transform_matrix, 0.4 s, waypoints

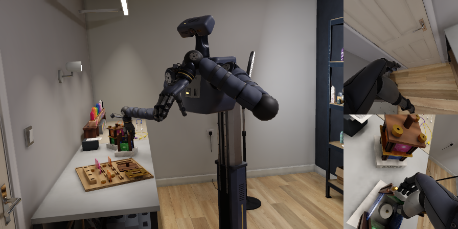R 149 -801 96, 16 21 -97, -54 -80 -26, 33, tips 15 22 125, 21 71 126, 4 71 125, -13 72 122, -28 75 110. L 457 319 436, 0 0 -100, -100 0 0, 96, tips 15 12 123, 21 -106 124, 4 -106 125, -13 -107 122, -28 -104 102. Base. Camera 1071 1307 625, -52 -84 -16, -84 54 -6
right matrix: 0.827 -0.540 0.159 0.149 -0.563 -0.801 0.205 -0.801 0.017 -0.259 -0.966 0.096; gripper: 0.033; thumb: 0.015 0.022 0.125; index: 0.021 0.071 0.126; middle: 0.004 0.071 0.125; ring: -0.013 0.072 0.122; little: -0.028 0.075 0.110
left matrix: 0.002 -1.000 -0.004 0.457 -1.000 -0.002 0.003 0.319 -0.003 0.004 -1.000 0.436; gripper: 0.096; thumb: 0.015 0.012 0.123; index: 0.021 -0.106 0.124; middle: 0.004 -0.106 0.125; ring: -0.013 -0.107 0.122; little: -0.028 -0.104 0.102
base: 0.000 0.000 0.000

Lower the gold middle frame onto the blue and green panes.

right matrix: 0.838 -0.523 0.155 0.155 -0.545 -0.813 0.206 -0.788 0.018 -0.257 -0.966 0.210; gripper: 0.044; thumb: 0.015 0.017 0.124; index: 0.021 0.077 0.125; middle: 0.004 0.076 0.125; ring: -0.013 0.077 0.122; little: -0.028 0.079 0.109
left matrix: 0.002 -1.000 -0.003 0.457 -1.000 -0.002 0.002 0.320 -0.002 0.003 -1.000 0.436
